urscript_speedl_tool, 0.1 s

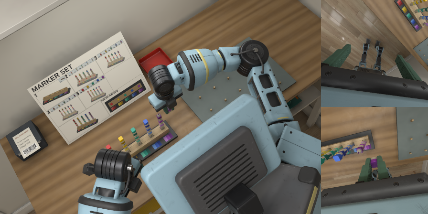R -136 1281 659, 0 100 0, 82 0 57, 14. L -221 1058 301, 0 100 0, 44 0 90, 110. Base. Camera 1481, -11 88 46, 99 13 0

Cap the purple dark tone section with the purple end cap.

speedl(in_tool([0.061, -0.108, 0.004, 0.00, 0.00, 0.00]), a=5) # right
rq_move(254) # right
speedl(in_tool([0.000, 0.000, 0.000, 0.00, 0.00, 0.00]), a=5) # left
rq_move(0) # left
set_base([0.000, 0.000, 0.00])
